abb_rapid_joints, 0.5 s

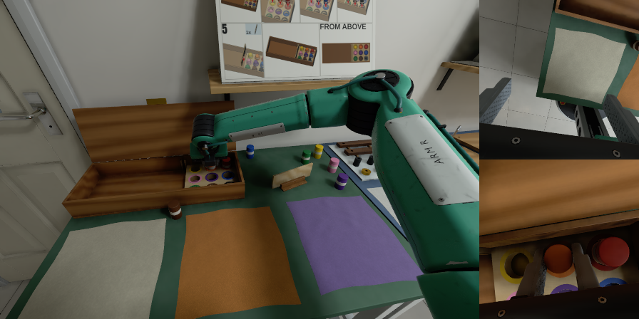R joints 109 17 -113 91 -104 65 -98, 700 -30 47, 51 -3 -86, -5 -100 0, 30. L joints -13 137 36 96 137 -98 30, 480 345 358, 0 0 -100, 0 -100 0, 110. Torso joints 456. Base. Head -12 36. Camera 140 -17 463, 79 -17 -59, -21 -98 0
T_ROB_R: MoveAbsJ [108.6,16.8,-113.5,91.2,-103.7,65.3,-97.6], vmax, fine, tool0;
T_ROB_R: g_MoveTo 29.7;
T_ROB_L: MoveAbsJ [-13.3,136.6,36.3,96.0,137.0,-97.7,30.3], vmax, fine, tool0;
T_ROB_L: g_MoveTo 110.0;
Set_torso [456.3];
Set_base [0.0,0.0,0.0];
Set_head [-11.9,35.9];

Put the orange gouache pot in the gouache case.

T_ROB_R: MoveAbsJ [108.6,16.6,-113.6,91.1,-103.6,65.3,-97.7], vmax, fine, tool0;
T_ROB_R: g_MoveTo 44.7;
Set_base [-0.1,0.0,0.0];
Set_head [-11.8,36.0];
